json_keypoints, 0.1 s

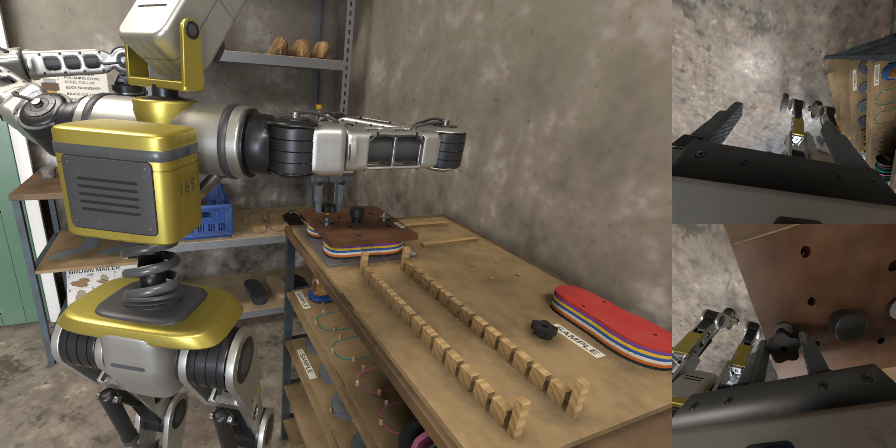R 355 -242 122, 0 0 -100, 50 -87 0, 42. L 331 269 235, 0 0 -100, 0 -100 0, 110. Base. Camera -613 -384 439, 93 11 -35, 15 -99 7
{"right": {"points": [354.8, -241.9, 241.9, 339.5, -215.0, 121.9, 370.4, -268.8, 122.0]}, "left": {"points": [330.8, 269.4, 354.7, 330.8, 204.1, 234.8, 330.7, 334.1, 234.6]}, "base": [0.0, 0.0, 0.000]}

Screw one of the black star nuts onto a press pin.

{"right": {"points": [355.6, -241.3, 237.9, 342.8, -218.8, 117.9, 368.7, -263.9, 118.0]}, "left": {"points": [330.5, 269.3, 355.0, 330.5, 204.1, 235.1, 330.5, 334.1, 234.9]}}
